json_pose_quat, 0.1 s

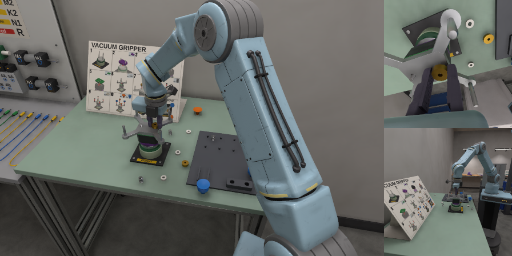R 547 -276 137, -1 0 -100, -99 -17 1, 22. Base. Camera 149 261 651, 35 -70 -62, -89 -46 2
{"arm": {"position": [0.547, -0.276, 0.137], "rotation": [0.002, 0.765, -0.644, -0.002], "gripper": 0.022}, "base": [0.000, 0.000, 0.000]}

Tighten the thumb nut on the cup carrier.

{"arm": {"position": [0.546, -0.272, 0.137], "rotation": [0.002, 0.658, -0.753, -0.002], "gripper": 0.012}}
